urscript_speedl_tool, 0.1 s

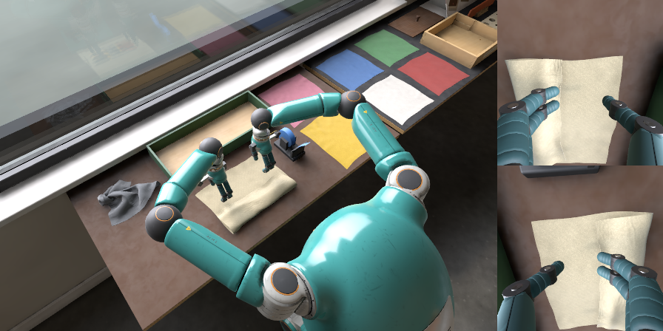R 28 1043 801, 1 100 -1, 61 -1 -79, 49, tips 0 -33 145, 12 33 147, -12 33 147. L -128 1045 678, 2 100 0, -61 1 79, 64, tips 0 42 145, 12 -39 147, -12 -39 147. Base. Camera 1119, -2 80 60, 100 2 0

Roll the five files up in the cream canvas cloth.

speedl(in_tool([0.013, -0.092, 0.013, -0.11, -0.01, 0.00]), a=5) # right
rq_move(171) # right
set_thumb([0.000, 0.042, -0.010]) # right
set_index([0.000, -0.027, -0.005]) # right
set_middle([0.000, -0.027, -0.005]) # right
speedl(in_tool([0.005, 0.086, 0.019, 0.10, 0.01, 0.01]), a=5) # left
rq_move(144) # left
set_thumb([0.000, -0.015, 0.000]) # left
set_index([0.000, 0.013, 0.000]) # left
set_middle([0.000, 0.013, 0.000]) # left
set_base([0.000, 0.000, 0.00])
